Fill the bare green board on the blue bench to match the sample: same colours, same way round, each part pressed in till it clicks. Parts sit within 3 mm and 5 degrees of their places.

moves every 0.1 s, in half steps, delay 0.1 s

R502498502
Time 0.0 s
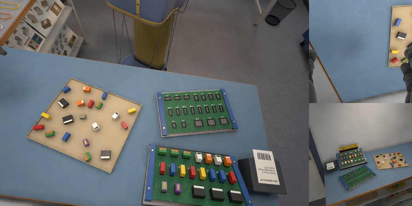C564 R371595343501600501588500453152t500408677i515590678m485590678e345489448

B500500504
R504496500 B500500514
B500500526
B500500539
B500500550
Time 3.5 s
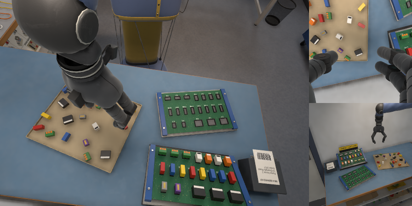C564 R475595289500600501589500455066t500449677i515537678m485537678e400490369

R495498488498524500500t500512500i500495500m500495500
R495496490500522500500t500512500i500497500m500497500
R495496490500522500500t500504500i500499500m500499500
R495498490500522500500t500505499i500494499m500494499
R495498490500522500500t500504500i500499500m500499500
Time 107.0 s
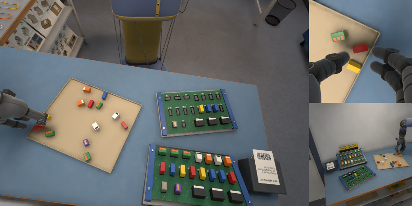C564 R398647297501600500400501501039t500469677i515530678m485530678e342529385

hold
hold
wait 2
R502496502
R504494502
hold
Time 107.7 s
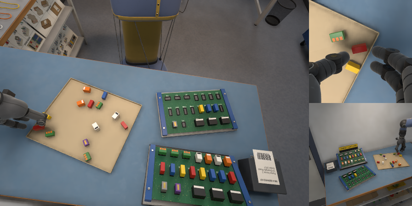C564 R398646297500600500400500501039t500469677i515530678m485530678e342529385

hold
hold
R502506504
R504516502500502500500
R502524502
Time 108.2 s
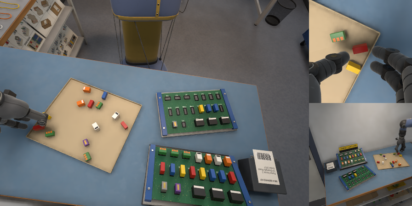C564 R398648297500600500400500502039t500469677i515530678m485530678e342529385

R502526502t500503500i500498500m500498500
R502520504t500504499i500497499
R502512502t500502500i500498500
R502504502t500503499i500497499m500498500
Rt500499500i500499500m500499500
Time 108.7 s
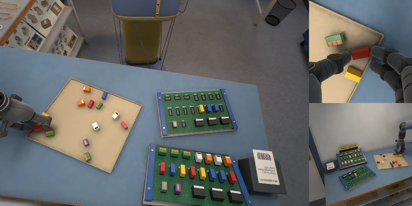C564 R398654297500600500400500502034t500472676i515528678m485528678e342533383

Rt500504500i500497500m500497500
Rt500511500i500489500m500489500
hold
Rt500502499i500499499m500499499
Rt500508495i500492496m500498497
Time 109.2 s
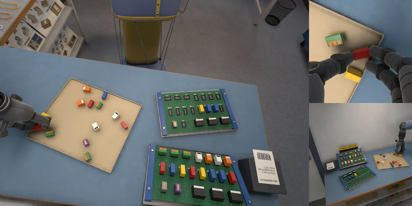C564 R398653297500600500400500502022t500477677i515525679m485518678e342533383

Rt500515492i500486494m500494496
Rt500517492i500484494m500491496
R502492504t500516494i500481494m500491498
R502486504t500514495m500495499
R502472502i500479493
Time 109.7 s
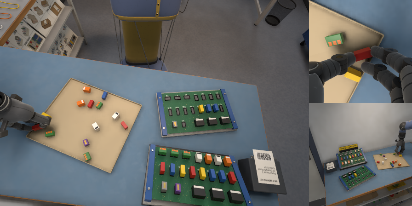C564 R398653297500600500400500502016t500481674i515527678m485511673e342533384

R500462502i500477493m500498500
R502462502
R502468502
R502480502t500514495i500477492
hold
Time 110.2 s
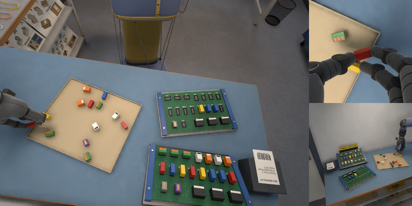C564 R398645297500600500400500502014t500480675i515526679m485508673e341530385

hold
hold
R512490503500504502500
R525482505498508502500e511490493
R545474507498512500500e519484488
R563468509500516500500
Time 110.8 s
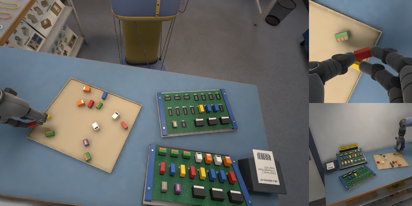C564 R402643298499600500400499507014t500480675i515526679m485508673e344527384

R584466513500522500500
R594468514500526500500i500476491m500499500
R600472516500526502500e549482465
R602478515500526502500e554482462
R604484515500528500500e554488460
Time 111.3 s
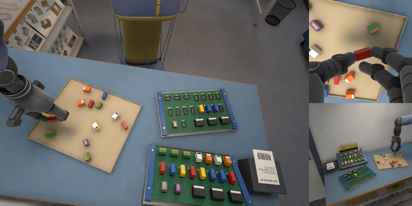C564 R426635301498600499404498529014t500480675i515526679m485507673e357521375

R604490515500528500500e556494458
R604496515500526500500e560498456
R602498515500526500500e562500457
R604496515500526500500e564500459
R604498515500526500500e570496460
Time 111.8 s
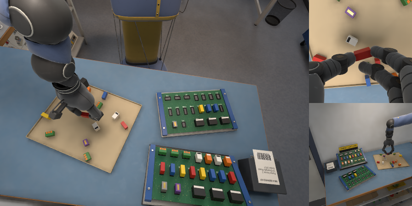C564 R452634304497600500414497551014t500480675i515526679m485507673e371519366

R604496515500528500500e581474469
R604496515500528500500e585474471
R604496515500526500500e579492470
R604498515500526498500e575506468
R602498513500528500500e575510468
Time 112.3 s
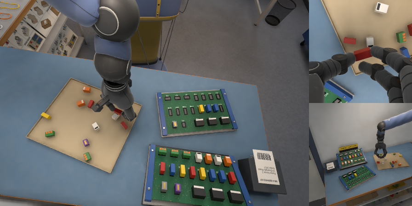C564 R481634307495600501431496572014t500480675i515526679m485507673e394514356

R602498513500528500500e579512470
R604498515500526500500e588494481
R604496517500526500500e597482488
R604496515500526500500t500514496i500475491e591494486
R602498515500526500500e585512483
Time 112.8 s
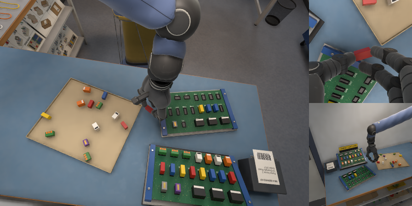C564 R512634311495600503454495589014t500480675i515526679m485507673e425512349

R602498513500528500500e585520483
R602498513500528500500e585524485
R604498515500526500500e592506498
R604498517500526500500e599492508
R604496517500528500500e595504506
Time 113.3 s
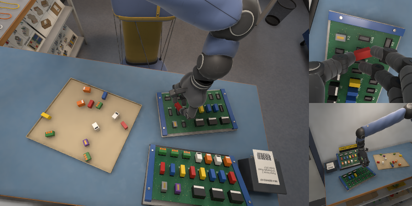C564 R538634313495600505477494597014t500480676i515526679m485507673e445514347

R602500515500528500500e589522501
R600506514500526500500e586534499
R602510513500526498500e589538501
R602516515500526498500e589540505
R596518516500526500500e589540509
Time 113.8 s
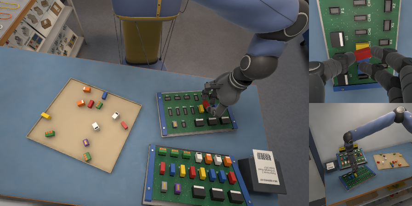C564 R570636317496600507506493600014t500480676i515526679m485507673e476520349

R586520515500524500500e584522517
R571518511500520498500e568512519
R547514507498514498500
R527510505498506498500
R510504503500502498500
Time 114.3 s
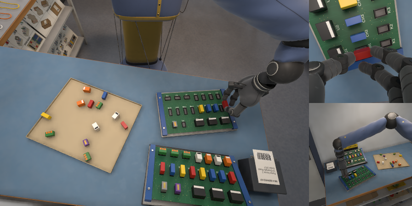C564 R588641320497600509524492597014t500480676i515526679m485507673e492524352

hold
hold
hold
hold
hold
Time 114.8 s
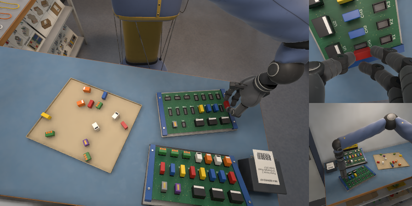C564 R590642320498600509525492597014t500480676i515526679m485507673e493525352

R498498502
hold
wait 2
R498508502500498500500
R496518502500496500500t500514495i500475490
R496522502
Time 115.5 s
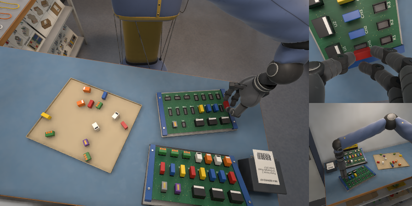C564 R589643320498600509524492597014t500480676i515526679m485507673e492526351

R498522502
R500522502
R500520502
R500518502
R498520502
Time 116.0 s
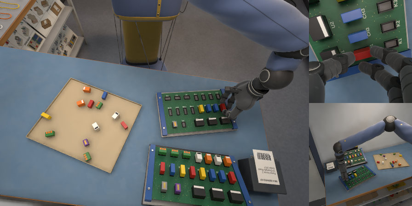C564 R589649320498600509523492597014t500480676i515525678m485507673e492529350

R498520502
R498516502t500517493i500480495
R498502504
R500488504
R500486504
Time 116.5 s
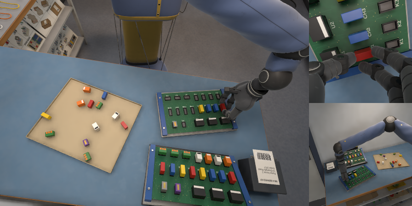C564 R589649320498600509523492597013t500482675i515528679m485507673e493530350

Rt500517493i500476493m500499500
hold
hold
R498494502t500514494i500482494
R498496502t500505498i500494498
R501496506t500499500i500501500m500501500
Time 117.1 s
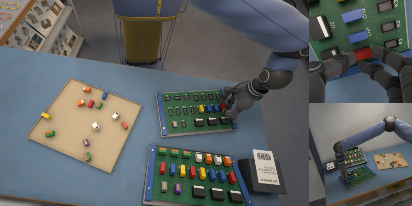C564 R589649320498600509523492597013t500481676i515527680m485506673e492529350

R501496510t500498500i500502500m500503500
R501496510t500498500i500503500m500504501
Rt500498499i500505499m500505500
Rt500495499i500503499m500513502
Rt500495499i500499499m500514503
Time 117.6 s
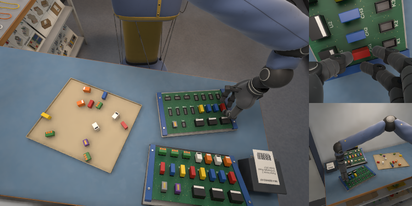C564 R589649321498600509523492597026t500474676i515531679m485513674e492529350

Rt500495500i500497500m500513504
Rt500498501i500497500m500508503
R500496502t500500501m500505502
R500490502i500499499
R500480502t500501500i500499499
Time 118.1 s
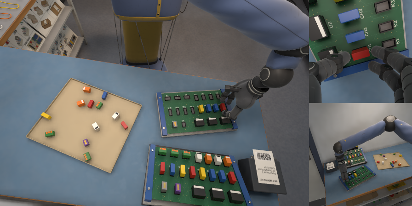C564 R589648321498600509523492597035t500470677i515528679m485527678e492529350

R500470502
R494464503
R486460503500496500500e493472509
R472460505500492500500
R455460509500486500500
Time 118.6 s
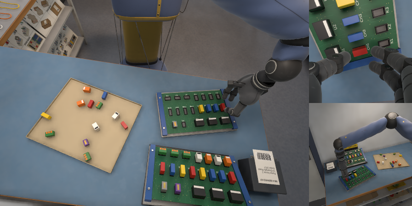C564 R586639321498600508520492598034t500471677i515528678m485527678e488521352

R435466511500482500500
R417474513498478500500
R407480514498474500500
R403488514500474500500
R401494514500474502500e415472497
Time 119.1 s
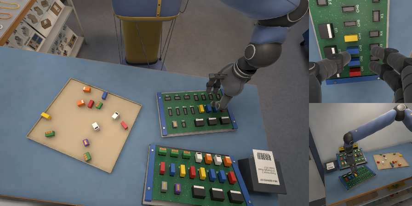C564 R563632325497600506498494600034t500471677i515528678m485527678e465511350

R401498514500474502500e418474501
R401498514500474500500e414478503
R399498515500474500500
R401496514500474500500
R403496516500476500500
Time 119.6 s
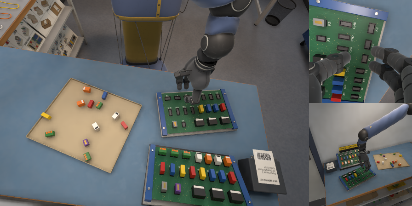C564 R537633328497600503475496597034t500471677i515528678m485527678e444505351

R401498514500476502500e417484513
R401498514500474502500e417482519
R405496516500474500500e414488521
R401498516500474500500e410492522
R399496515500474500500e408494526
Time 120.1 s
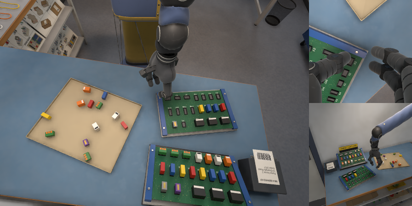C564 R509633332497600502452497588034t500471677i515528678m485527678e419500356

R401498514500476500500e410496527
R403498514500476500500e413498531
R403500514500474500500e411502533
R403504514500474500500e411508535
R401508514500474500500e411514537
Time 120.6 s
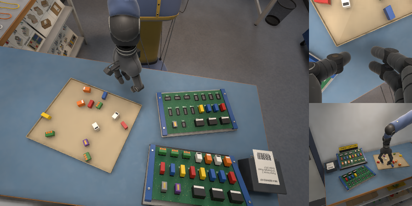C564 R481633336498600500431499573034t500471677i515528678m485527678e392499366

R401514514500474500500e411520537
R401520514500474500500e414524539
R403526514500476500500
R407528514500476500500
R415528513500476502500e421548532
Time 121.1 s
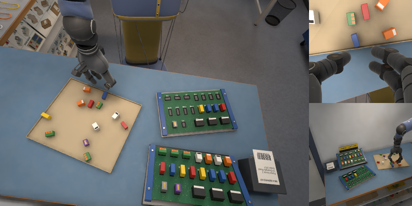C564 R451640340500600500414500551034t500471677i515528678m485527678e362506380

R427528514500480502500e418570525
R447522512500486500500e429574517
R464514506500490502500e451556511
R482506504e476532504
hold
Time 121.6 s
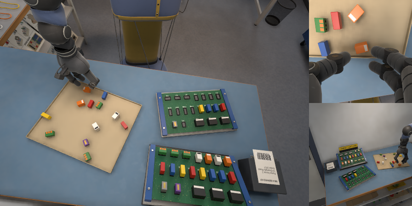C564 R437646342500600500408500540034t500471677i515528678m485527678e347520385

hold
R502498502
hold
R500502502
R500512502498498500500
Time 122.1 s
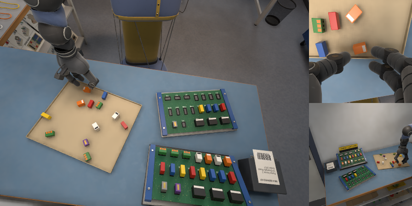C564 R436646342500600500408499540034t500471677i515528678m485527678e346521385

R502520500
R502526502
R502524502t500502500i500499500m500499500
R502516502t500506498i500497499m500496499e489526495
R502508502t500502500i500499500m500498500e488526497
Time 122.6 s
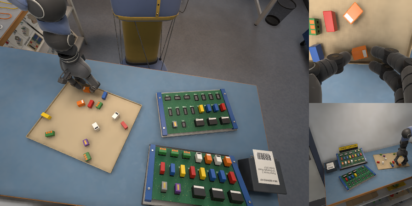C564 R436653342499600500408500539033t500472677i515527678m485527678e346524383

Rt500505499i500496500m500496499e492518499
Rt500500501i500500501m500499500
Rt500499500i500499500m500501500
Rt500506500i500493500m500493500
Rt500502500i500499500m500501500
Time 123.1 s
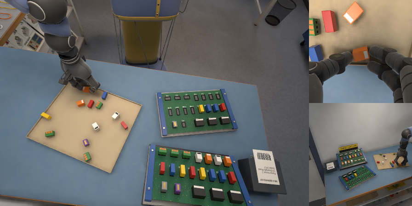C564 R436653342500600500408500539027t500475676i515525678m485524678e346527382

Rt500505498i500496499m500496499
Rt500511495i500491496m500493497
Rt500518492i500485494m500486495
Ri500485495
R502494502t500515495i500482494
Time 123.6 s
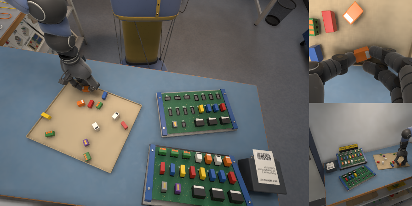C564 R436653342500600500408500539013t500482674i515524678m485510673e346527382

R502490502
R502482502i500479493m500498500
R500468504i500478492m500498500
R500462502e494484515
R502464502e495484513
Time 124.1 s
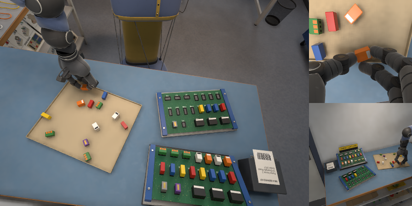C564 R436649342500600499408500539010t500483675i515525678m485507673e345526384

R504474502e497492508
hold
R502496502
hold
hold
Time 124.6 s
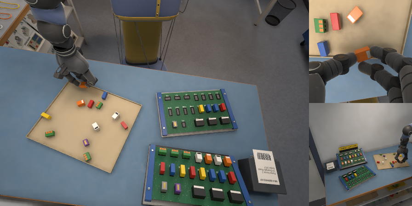C564 R436645342500600500408500539010t500483675i515525678m485506673e345523385

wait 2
R502498504
Ri500477492m500499500
hold
R502496502
hold
R504496502
R512490503500504500500
R524484501500508500500
R544474499500512500500
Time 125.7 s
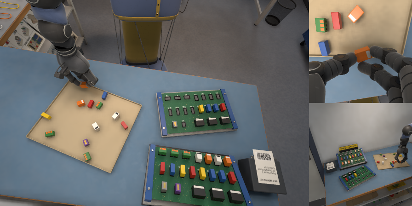C564 R438644342500600500408500540010t500483675i515525678m485506673e346522385

R566468497500518502500e551470467
R586464497500526502500e570464456
R598466498500530502500e579468451
R604474499500530500500e583474451
R604480497500530500500e585482451
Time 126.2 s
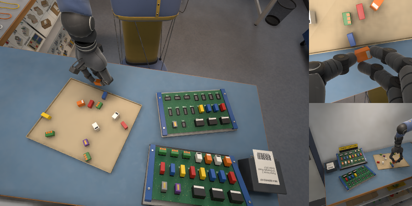C564 R457636340498600500419498558010t500483675i515525678m485506673e363513374

R600488496500532500500t500513495i500476491e588490453
R602496495500532500500e590496452
R604498497500530500500e592500454
R602496497500530500500e592502458
R602498497502532500500e591506462
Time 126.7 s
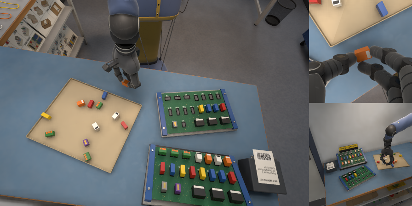C564 R485634339496600501440497580010t500483675i515524678m485506673e390509361

R602498497502532500500
R602498497500530500500
R602498495500530500500
R602498497500530500500e592512476
R602498497500530500500
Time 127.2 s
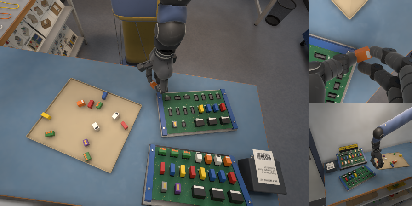C564 R514634337496600504467495594010t500483675i515524678m485506673e417511351

R602496497500532500500
R600498498500532500500
R602502495500530500500e589522487
R602508495502530500500e592520492
R602516497502530500500e599504506
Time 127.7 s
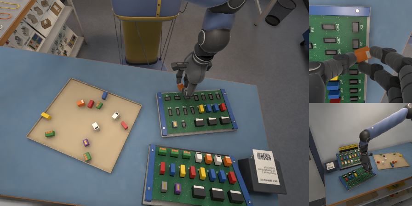C564 R545634335496600507499493600010t500483675i515524678m485506673e449516346

R598520498500530500500e595508508
R586518497498526500500e576524500
R570520497500522498500e560532496
R548516499500516498500e540528496
R528510501500508498500
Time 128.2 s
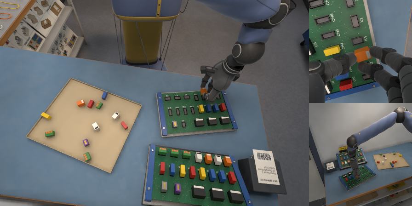C564 R567640333497600509523491597010t500483675i515524678m485506673e467519347

R514502503498504498500
hold
R500498502
hold
hold
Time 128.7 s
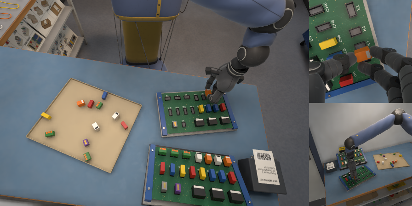C564 R571641333498600509527492596010t500483675i515524678m485506673e470521347

hold
R498508504t500513496i500475490
R496518504
R498524502
R500526502
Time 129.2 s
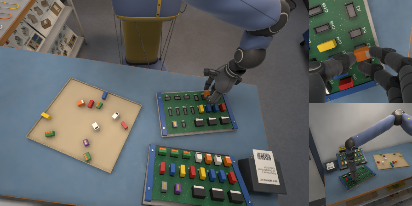C564 R570645333498600509527492596010t500482676i515523678m485506673e470524346

R500524502
R500520502
R500518502
R500522504
R500522504
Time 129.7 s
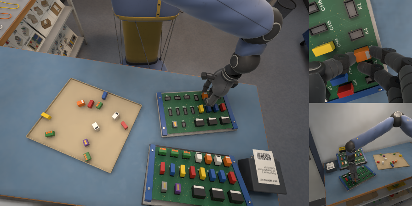C564 R570649333498600509527492596010t500482676i515524677m485506673e470526345

R500516504t500517493i500480495m500499500
R500502504
R500490504
R500488504
R500490504500500500500
